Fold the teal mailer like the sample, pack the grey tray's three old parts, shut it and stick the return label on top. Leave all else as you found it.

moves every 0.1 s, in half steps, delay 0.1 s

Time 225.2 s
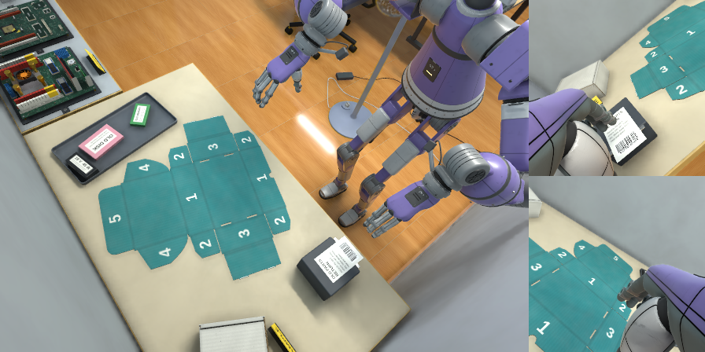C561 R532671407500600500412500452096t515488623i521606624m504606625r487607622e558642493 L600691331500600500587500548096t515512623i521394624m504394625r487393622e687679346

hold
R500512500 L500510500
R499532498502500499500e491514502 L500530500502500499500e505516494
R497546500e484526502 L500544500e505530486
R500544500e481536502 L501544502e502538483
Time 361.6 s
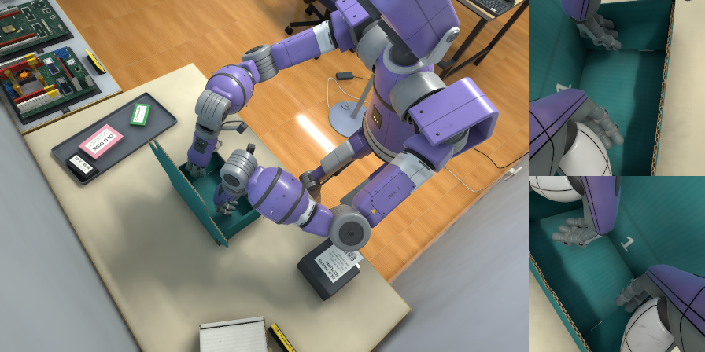C561 R486719385512591540452541422089t515495624i521598626m504598625r488599621e520684449 L510724351552585492584447487060t514502624i521429624m505425624r487419622e570686320

Lt502464497i500502500
Rr499498500 Lt503463496i500502499m500501500
Lt503462496i500502499
Lt503461496i500502500m500501500
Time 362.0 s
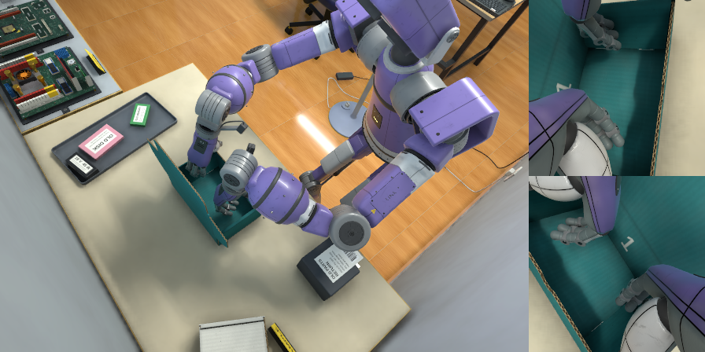C561 R486719385512591540452541422089t515495624i521598626m504598625r487599622e520684449 L510724351552585492584447487057t514501624i521432624m505426624r487419622e570686320

Lt503460495i500502500m500501500
Rt500502500i500499500m500498500r500497500 Lt503459495i500502500m500501500
R493504498500498497500t500508500i500493500m500492500r500492500 Lt503458495i500502500m500501500
R489504496502496496500t500512500i500489500m500488500r500487500 Lt503457494i500502499m500501500
R488504494504494495500t499512500i500489500m500488500r500487500 Lt503459495i500501500
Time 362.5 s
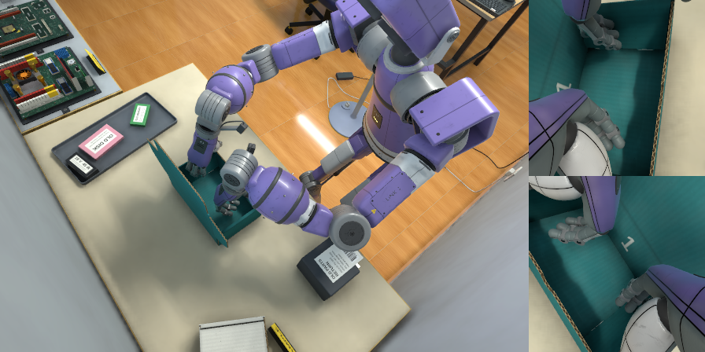C561 R486719385512591540453541422083t516498625i521596626m504596625r487598621e520684449 L510724351552585492584447487054t514501624i521435624m505427624r487419622e570686320

R489504496504494495500t499511500i500489500m500489500r500487500 Lt503462496i500498500m500499500
R490504497504494495500t500504500i500496500m500495500r500494500 Lt502464497i500497501
R492502499504494495500t500503500i500496500m500496500r499495500 Lt502466497i500497501
R492502499504494495500i500499500m500499500r499494500 Lt502465496
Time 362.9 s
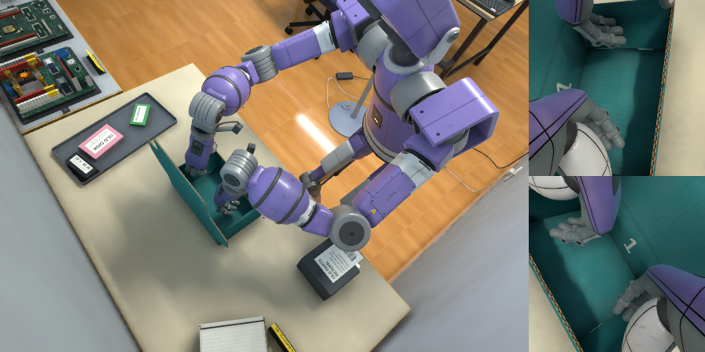C561 R484719384514590542458544421056t515511625i521582626m504582625r488586621e520682446 L510724351552585492584447487055t514501624i521434624m505427624r487419622e570686320

R490504497504494495500t501510499i500494499m500497499 Lt502463496i500500499
R489504496504494495500t501522497i500487498m500493499 Li500501499
R490504497502494496500t500499500i500499500m500500501
R490502497502494496500t499493501i500504501m500502501 Lt503462496
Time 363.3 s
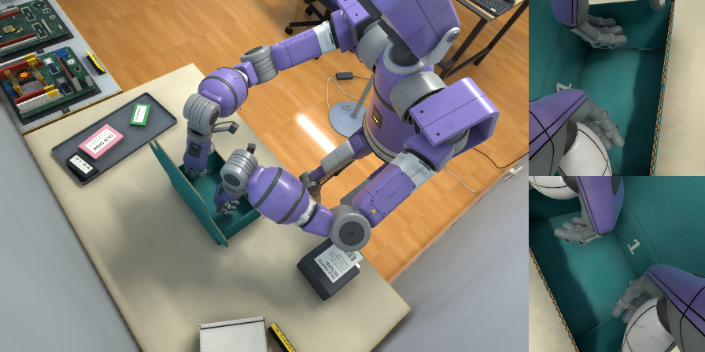C561 R483719383515588545464547420041t516521624i521576625m504578624r488582621e519680443 L510724351552585492584447487056t514501624i521433623m505427624r487419622e570686320

R490502497504494495500i500507501 Lt503461495i500501500m500501500
R490502497504494495500r498499501
R493502500504494495500
R493502500502496496500t500499500 Lt503462496
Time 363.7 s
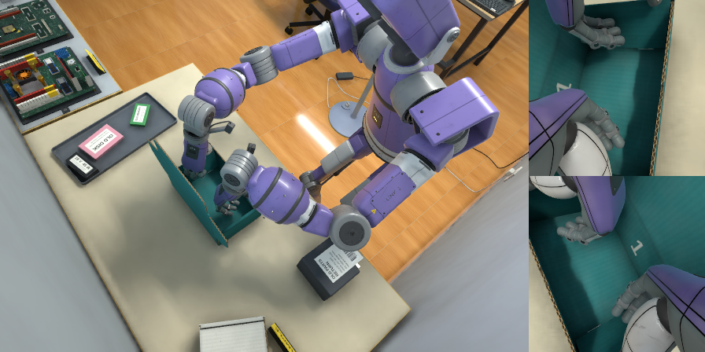C561 R483719383515587547470550419050t515515625i521580626m504580625r488580621e519678441 L510724351552585492584447487055t514500624i521434623m505427624r487419622e570686320

Lt502463496i500499500m500499500
Lt502464496
Li500498500
Rt500499500i500501500m500501500r498503500
R492504503500504500500t500498500m500502500 Li500500501
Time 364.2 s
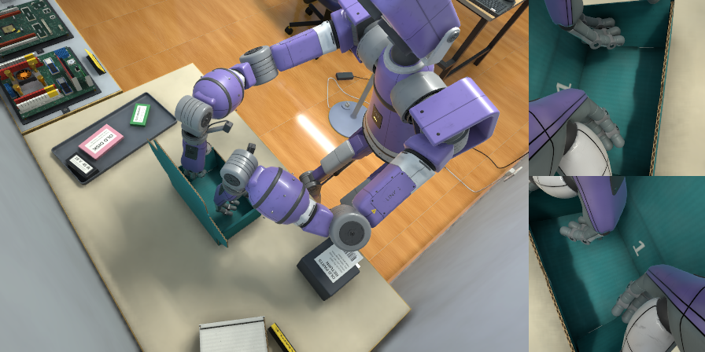C561 R482719383516586548472551418051t515514625i521580626m504580625r488579622e519677440 L510724351552585492584447487056t514500624i521433623m505427624r487419622e570686320

R488504507500508500500i500501500r499504500 Lt503462495i500502500m500501500
R487504510500510500500r499503500 Lt503461495
R486504511500510500500 Lt503462496i500501500
R488506507501508502500 Lt502463496i500499500m500499500
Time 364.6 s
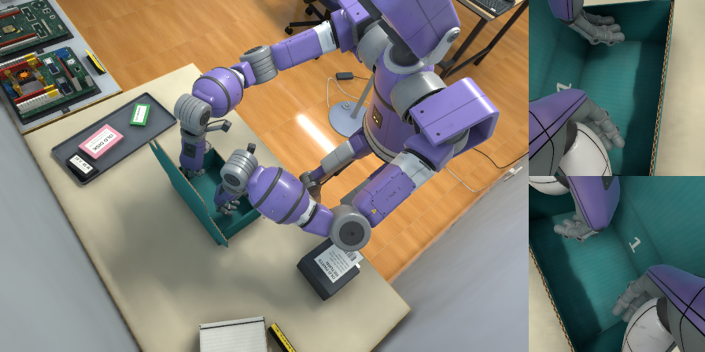C561 R482719384518586547469550420054t514512625i521581626m504582625r488584622e519678441 L510724351552585492584447487054t514500624i521434623m505427624r487419622e570686320

Lt502465496
Rr497499500 Lt502466497i500498500
R491504504r496499500
Lt502464496i499500500
R491508504r496498500 Lt503463496i500501500m500501500
R492514503r496498500 Lt503462496i500502500
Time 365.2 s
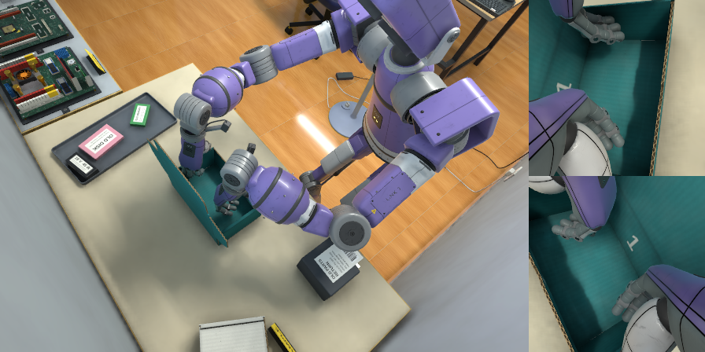C561 R481719384519586547467550420054t515512625i521581626m504582625r489584621e518678441 L510724351552585492584447487056t514500624i521432624m505426624r487419622e570686320

R492522503503508500500r495498500
R493530500502516499500r496498501 Lt502463496i500501500
R493536500502516499500 Lt502464496i500499500m500499500
R495542504503514500500t501501500r498499501 Lt502466497i500498501
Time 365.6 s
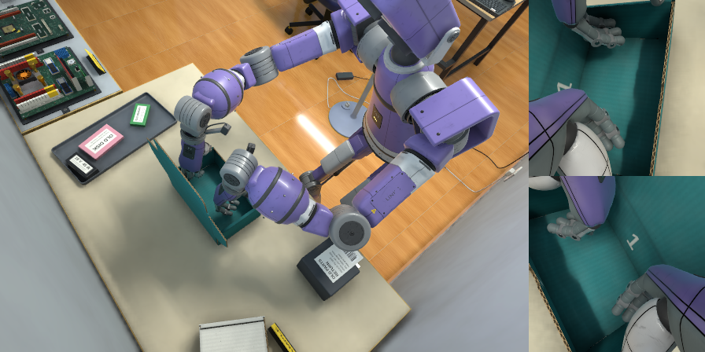C561 R481721383521587546463550421058t514509624i521581626m504582625r487582621e519679440 L510724351552585492584447487054t514500624i521434624m505427624r487419622e570686320

R496546508t502510500i500497500m500498500r501495500 Lt502469498i500497501m500498501
R497548510500506500500t503514500i500496499 Lt502471498i500497501
R497546512 Lt502472498i500497500
Ri500498500 Lt502473499m500499500
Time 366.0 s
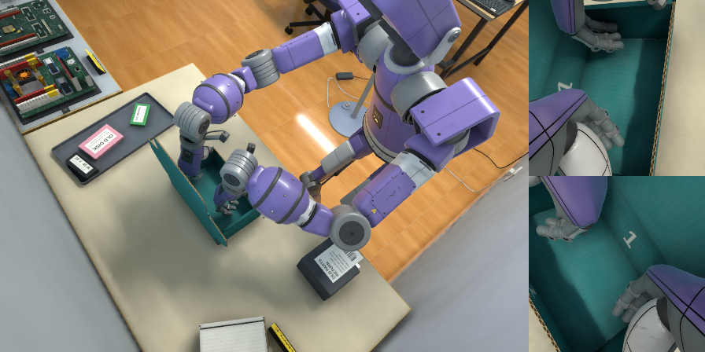C561 R481724382523585547459552425064t512500624i521579625m504580625r487578622e520679438 L510724351552585492584447487056t514499624i521431625m505425625r487419622e570686320

hold
Lt502471498
Lt502467497i500502499m500501499
R501530514490492500500t503516501i500502500m500501500r500501500 L499514498t502471498i500499500m500499500
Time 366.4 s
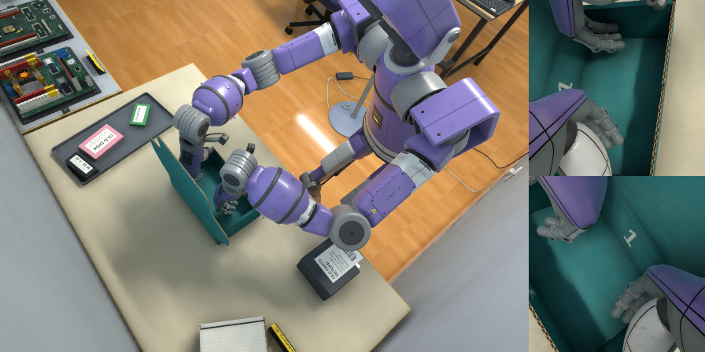C561 R481724382524584548459554426064t512500624i521577625m504580625r488577621e520678436 L510724351552585492584447487059t514500624i521429624m505425625r487419622e570686320

R502518513490480500500t503511501i500506500m500504500r500505500 L499502498t502481500i500492501m500495501r500498500
R503506510491474502500t503508501i500509500m500506500r500509500 L497488500t501491500i500487501m499491501r500496500
R503494508491472502500t501507501r500509500 L496470501t500494501i500488501m500492501
R505478506493472500500t499507500i500504500m500503500r500505500e492492523 L500442503t500498500m500495500e495472484
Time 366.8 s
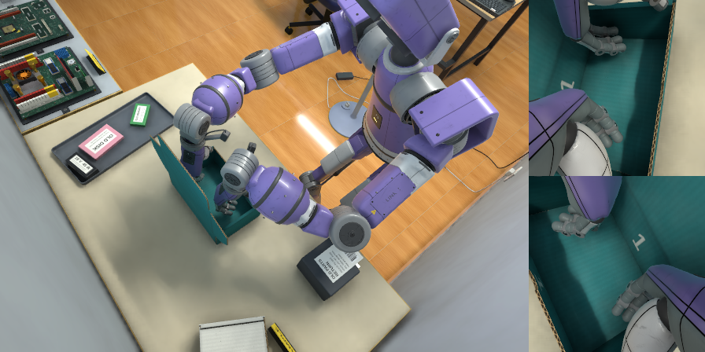C561 R481723383519584550468554422066t516502624i521582625m504583625r488582621e519679438 L510722351552585493584448487056t515492624i521422625m504420625r487417622e570686319

R505462506494472499500t498506500 L505418504t500501500m500498500e491444472
R507440502496480501500t499502500 L519430488500498513500e517448450
R508422501 L535452466499494528500e555474434
R502438509492506503500t500499500 L546472458499490536500
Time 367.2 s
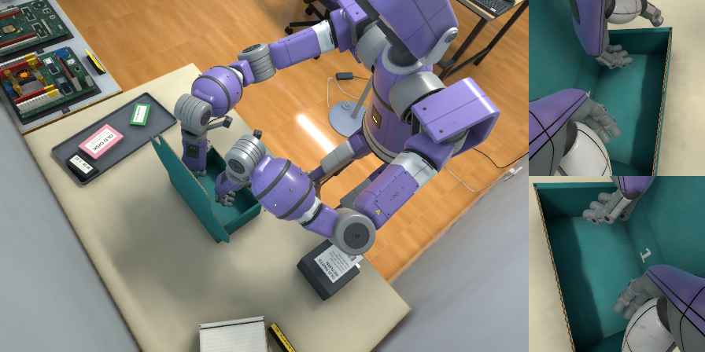C561 R482715384509586550483551416063t515509624i521586625m504586625r488587621e517675441 L511708351546588493587453487060t515491624i521415626m504415625r487415622e570677313

R488462521483518508500t500499500 L547472455498490537500
R480482533477524510500 L545472457498490537500
R476484535476526511500 L544472459498492537500
R481484532477524510500 L531484472500494523500
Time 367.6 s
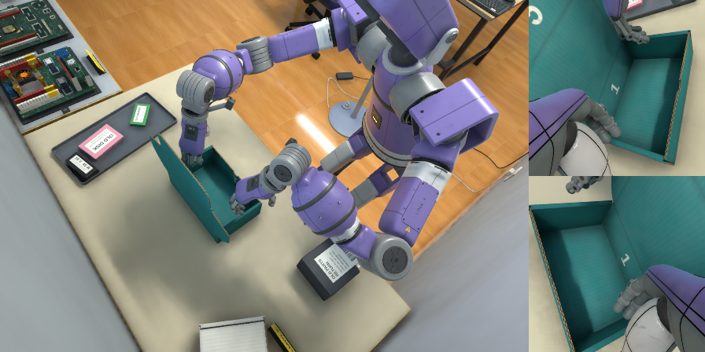C561 R480705388509591540472541413064t515508625i521586625m504586625r488587621e516675449 L520702341521598494598479495060t515491624i521415626m504415625r487415622e589677300

R480484530477524510500
R477484532476524511500 L499502498500500500500
R480486533476524511500
R488490521485518506500
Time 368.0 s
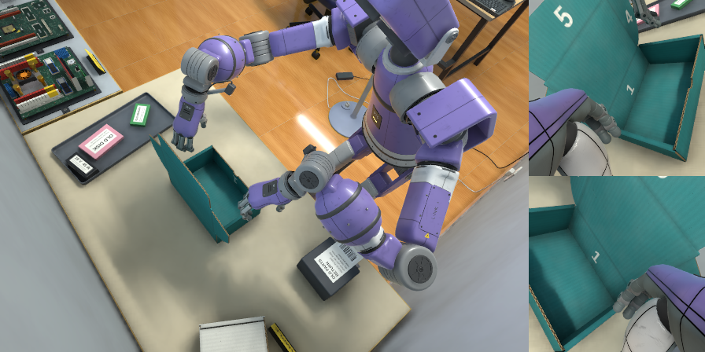C561 R476701394507597522454522414064t515508625i521586625m504586625r488587621e518679461 L523699337510599494599490497060t515491624i521415626m504415625r487415622e597676296

R496496508
L502502499
hold
hold
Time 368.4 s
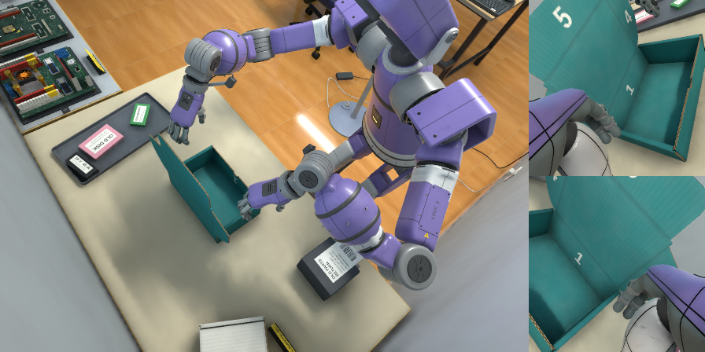C561 R474700396505599514446515417064t515508625i521586625m504586625r488587621e519681466 L523699337510599494599489497060t515491624i521415626m504415625r487415622e597676296

hold
R502502499
R503504500 L502500499
L503500500
hold
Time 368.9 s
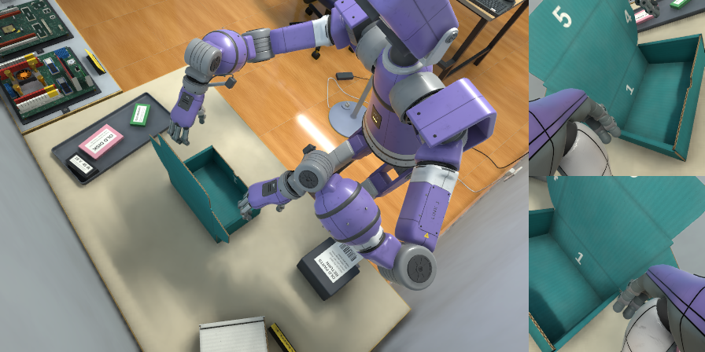C561 R474700396505599515447515417064t515508625i521586625m504586625r488587621e519681466 L523699337511599494599489497060t515491624i521415626m504415625r487415622e597676296

hold
hold
R484508539497514502500t500501500i500499500m500499500r500498500
R470514580494530505500t500506500i500496500m500498500
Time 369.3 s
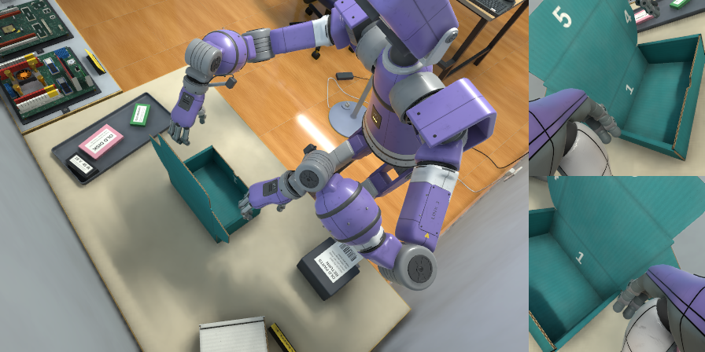C561 R474700397505599514446515417064t515508625i521586625m504586625r488587621e519681466 L524699337511599494599489497060t515491624i521415626m504415625r487415622e597676296

R461516599494536505500t500501500i500498500
R461516599494536505500t500506500i500496500m500498500
R462516596494536505500t500498500i500501500m500499500
R460516597494536505500
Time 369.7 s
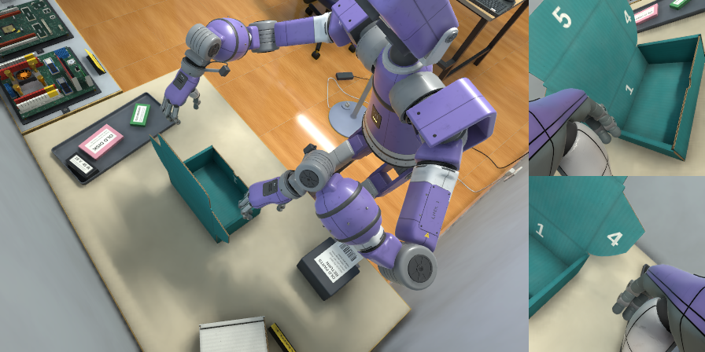C561 R466704417504600508426508434056t515512625i521582625m504584625r488585621e524684480 L524699338511599494599489497060t515491624i521415626m504415625r487415622e598676296

R462516596494536505500t500497500m500501500
R462516596494536505500
R462516596495536506500
R464516589496534505500
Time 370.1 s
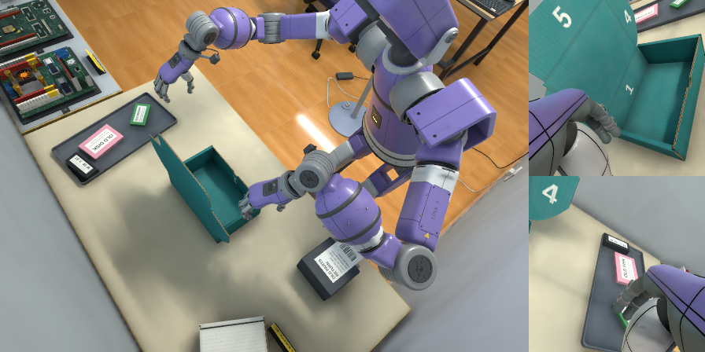C561 R458707438502600502410503456060t515509625i521584625m504585625r488585621e531684492 L524699338511599494599489497060t515491624i521415626m504415625r487415622e598676296

R479510556497520502500
R493504520498508501500
hold
hold
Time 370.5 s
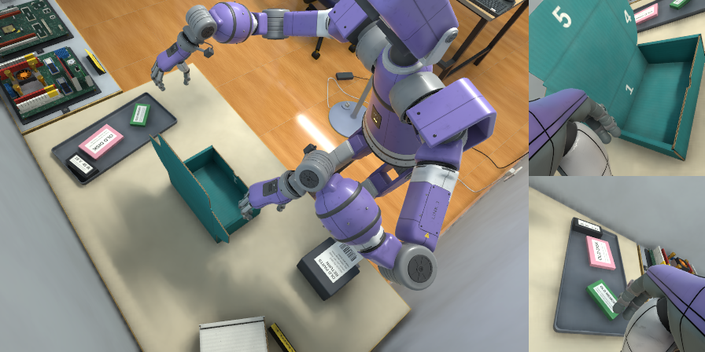C561 R454709448500600500405500468060t515509625i521584625m504585625r488585621e534684497 L524699338511599494599489497060t515491624i521415626m504415625r487415622e598676296

hold
hold
R500498500
hold
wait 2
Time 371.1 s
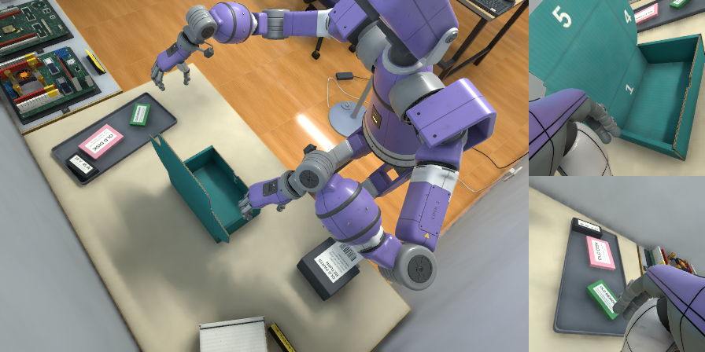C561 R454708447500600500405500468060t515509625i521584625m504585625r488585621e534684497 L524699338511599494599489497060t515491624i521415626m504415625r487415622e597676296

B500499501
B501496505
R498500501 B503492511
B504487516
B506482521
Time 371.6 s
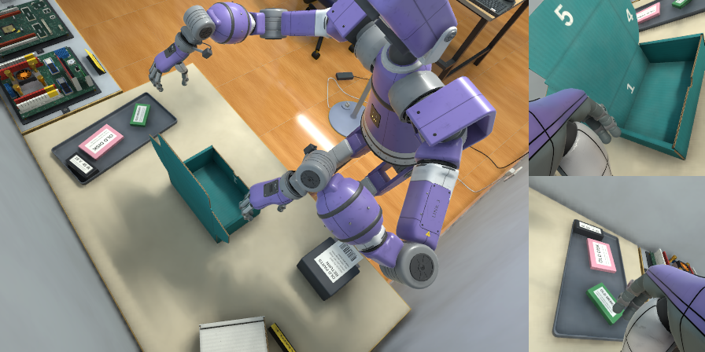C561 R452708446500600500406500466060t515509625i521584625m504585625r488585621e532684497 L524699337511599494599489499060t515491624i521415626m504415625r487415622e598676297

B507478526
L498500501 B508475531
B509472536
B511469539
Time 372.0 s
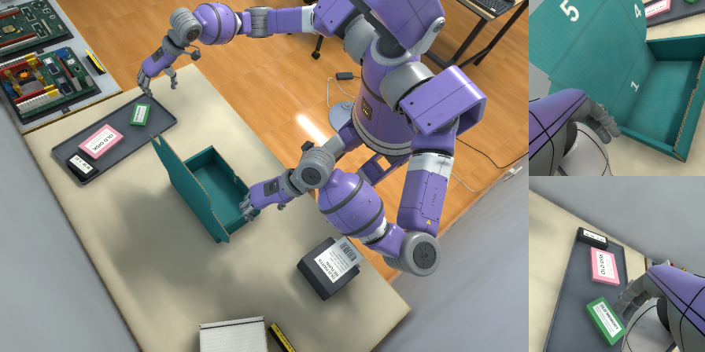C561 R444708440500600500409500458060t515509625i521584625m504585625r488585621e521684498 L524699338511599495599489507060t515491624i521415626m504415625r487415622e601676303

B512466542
B512465543
B513463546
B513462547
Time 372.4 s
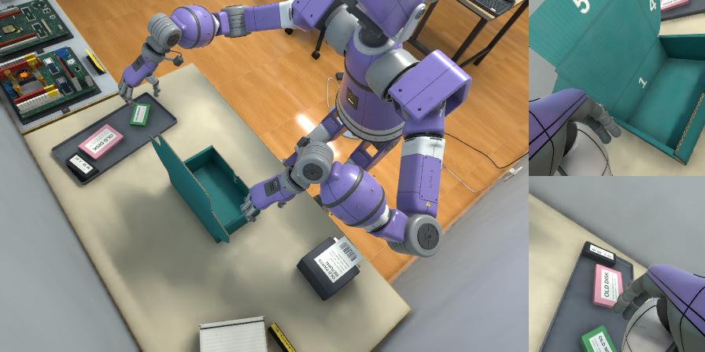C561 R432708430500600500415500447060t515509625i521584625m504585625r488585621e502684496 L525699338512599496598489519060t515491624i521415626m504415625r487415622e606676313

B513462548
B513462547
B513463546
B513465544
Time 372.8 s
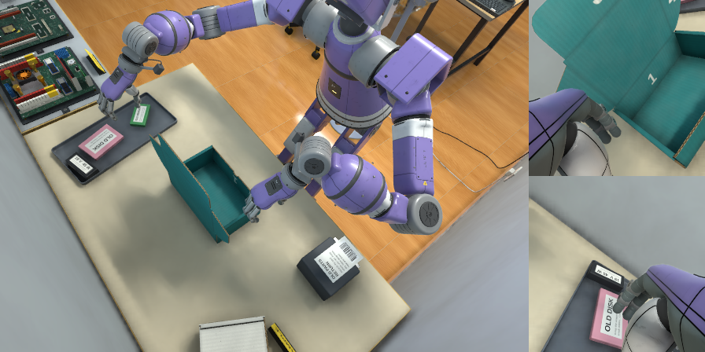C561 R420708417500600500423500436060t515509625i521584625m504585625r488585621e480684492 L525699339512599498594489533060t515491624i521415626m504415625r487415622e609676325

B512466542
B511468540
B510471536
B508475531
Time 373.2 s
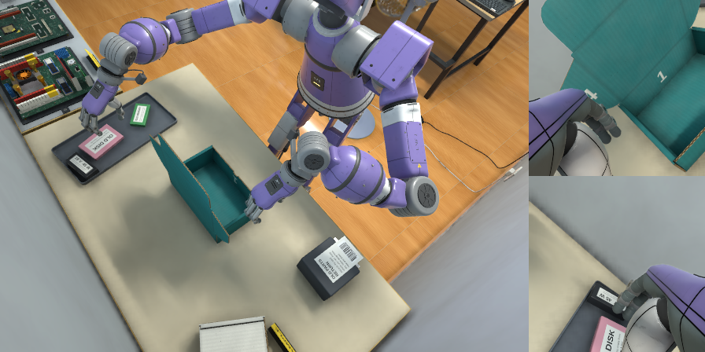C561 R412708403500600500432500427060t515509625i521584625m504585625r488585621e461684486 L525699340512599499589489544060t515491624i521415626m504415625r487415622e610676336

B507478527
B506482523
B505485519
R502500499 B503490513
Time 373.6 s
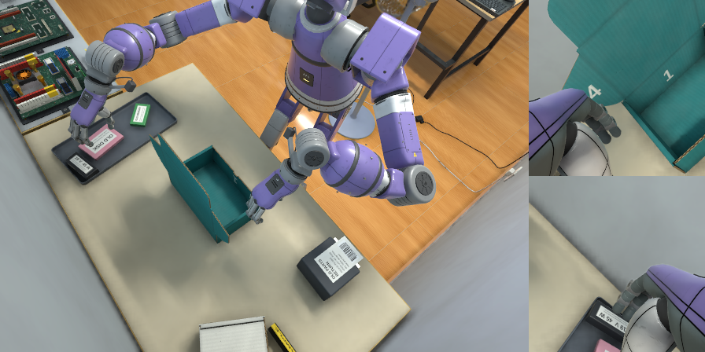C561 R407708395500600500438500422060t515509625i521584625m504585625r488585621e449684480 L526699340512599500585489551060t515491624i521415626m504415625r487415622e610676344

B502494507
hold
hold
hold
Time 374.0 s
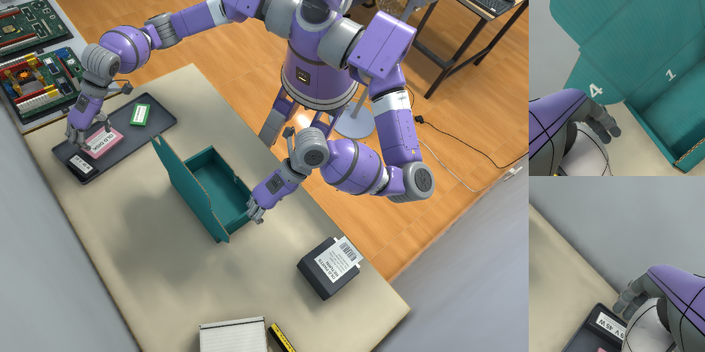C561 R407708393500600500439500420060t515509625i521584625m504585625r488585621e446684478 L526699340512599501584489553060t515491624i521415626m504415625r487415622e610676346

R466520478
R429542455
R415554443
R421550447
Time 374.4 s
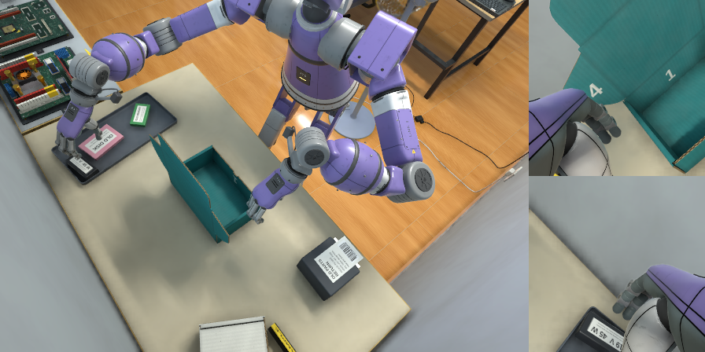C561 R397714387501600500439501420060t515509625i521584625m504585625r488585621e446684472 L526699340512599501584489553060t515491624i521415626m504415625r487415622e610676346

R450530467
hold
hold
R500500500
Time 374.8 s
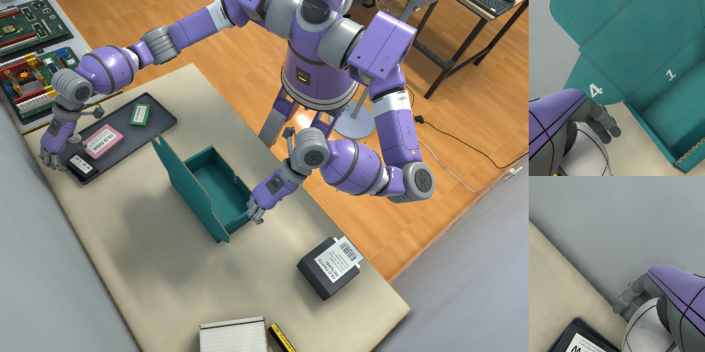C561 R389719381501600500439501420060t515509625i521584625m504585625r488585621e446682459 L526699340512599501584489553060t515491624i521415626m504415625r487415622e610676346

R503506500
R524526502
R544548505
R535556504
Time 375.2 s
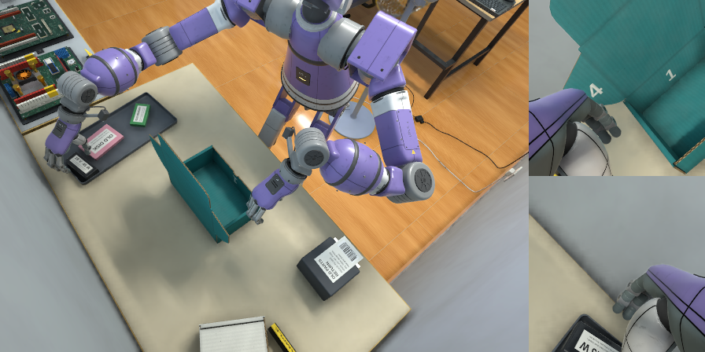C561 R392723381500600500439500420060t515509625i521584625m504585625r488585621e447684461 L526699340512599501584489553060t515491624i521415626m504415625r487415622e610676346

R514550502
R505530504
R506512508
R507500512
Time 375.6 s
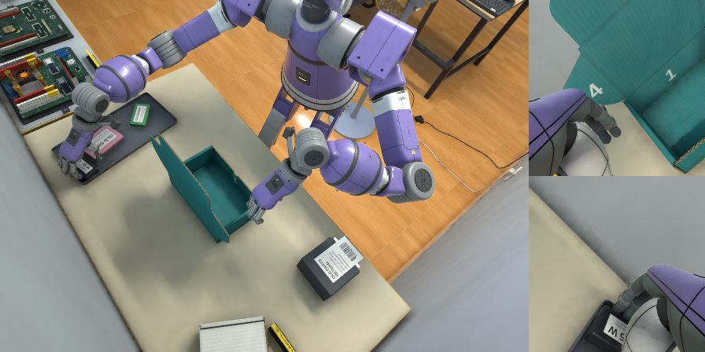C561 R396731382500600500439500420060t515509625i521584625m504585625r488585621e450689464 L526699340512599501584489553060t515491624i521415626m504415625r487415622e610676346

R507498510
R502494503
R498492497
R496494495
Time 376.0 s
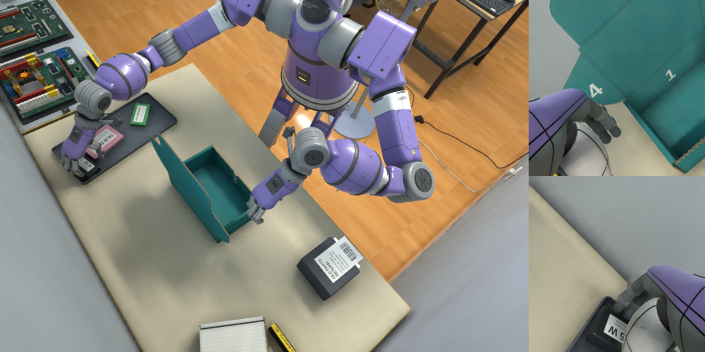C561 R397731384500600500439500420061t515509625i521585625m504585625r488585621e450690467 L526699340512599501584489553060t515491624i521415626m504415625r487415622e610676346

R499502496
R499508498
R499510498
R500512500
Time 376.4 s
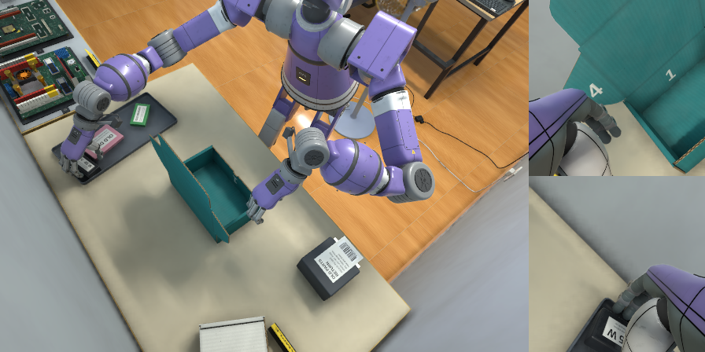C561 R396731383500600500439500421061t515509625i521585625m504585625r488585621e450690465 L526699340512599501584489553060t515491624i521415626m504415625r487415622e610676346

R500512500
hold
hold
hold
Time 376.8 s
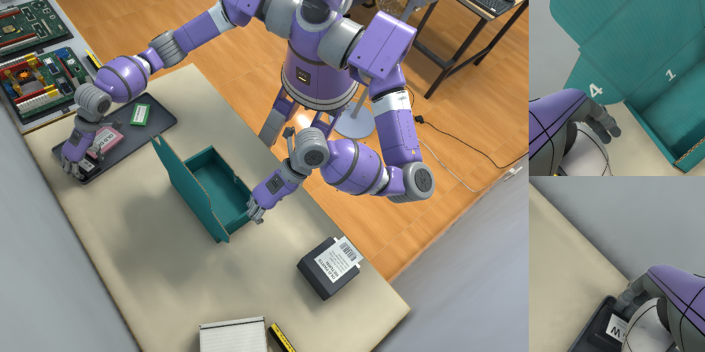C561 R396733383500600500439500420061t515509625i521585625m504585625r488585621e450690465 L526699340512599501584489553060t515491624i521415626m504415625r487415622e610676346

Rt500504500i500495500m500495500r500495500
hold
Rt500505500i500495500m500495500r500495500
Rt500504500i500495500m500495500r500495500
Rt500504500i500495500m500495500r500495500
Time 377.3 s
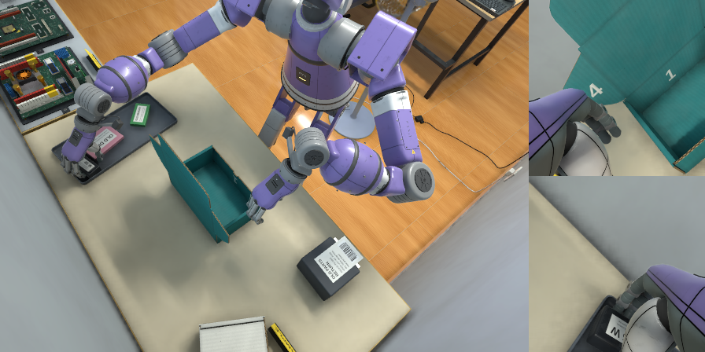C561 R396733383500600500439500420051t515514625i521579625m504580626r488580622e450690465 L526699340512599501584489553060t515491624i521415626m504415625r487415622e610676346

Rt500504500i500495500m500495500r500495500
Rt500504500i500495500m500494500r500495500
Rt500504500i500495500m500494500r500495500
Rt500501500i500495500m500494500r500495500
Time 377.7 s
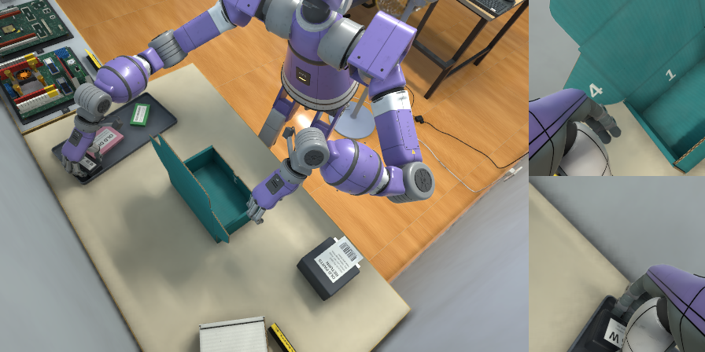C561 R396733383500600500439500420041t515518625i521573625m504573626r488574622e450690465 L526699340512599501584489553060t515491624i521415626m504415625r487415622e610676346

Ri500499500m500499500r500499500
Rt500509498i500497499m500498499r500499500
Rt501517497i500494499m500497499r500499500
Rt501520496i500491498m500495498r500498499
